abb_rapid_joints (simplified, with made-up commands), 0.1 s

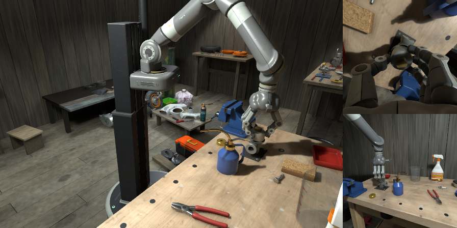R joints 6 44 -23 93 7 56 123, 602 -235 107, -1 0 -100, -100 -5 1, 52, tips 0 -34 175, 30 26 176, 0 41 178, -30 27 176. Torso joints 862. Camera 501 -1148 558, -26 87 -41, 96 29 1
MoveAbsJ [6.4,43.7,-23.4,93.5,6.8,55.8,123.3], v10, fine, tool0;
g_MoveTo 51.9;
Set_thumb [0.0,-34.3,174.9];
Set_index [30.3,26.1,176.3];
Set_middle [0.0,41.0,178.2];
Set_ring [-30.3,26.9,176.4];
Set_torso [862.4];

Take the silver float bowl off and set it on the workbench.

MoveAbsJ [11.2,42.1,-16.8,94.3,1.6,53.6,100.9], v300, fine, tool0;
g_MoveTo 37.5;
Set_thumb [0.0,-12.7,168.3];
Set_index [30.3,22.1,175.2];
Set_middle [0.0,19.5,174.2];
Set_ring [-30.3,21.1,175.2];
